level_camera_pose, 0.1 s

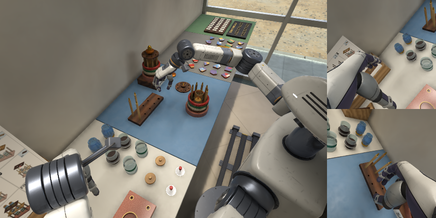R -15 579 675, 0 100 0, -100 0 -10, 29, tips 15 25 124, 24 69 126, 6 69 126, -10 40 66, -22 40 59. L -230 462 181, 0 100 0, 68 0 -73, 96, tips 15 12 123, 21 -106 124, 4 -106 125, -13 -107 122, -28 -104 102. Base. Camera 792, -2 74 67, 100 3 0
R496645419500600500400500490029t500500500i500500500m500500500r500500500l500500500 L443616295500600500568500427096t500500500i500500500m500500500r500500500l500500500 B500500500

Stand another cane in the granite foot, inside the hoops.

R483645414500600500401500483029i501500500l501499501
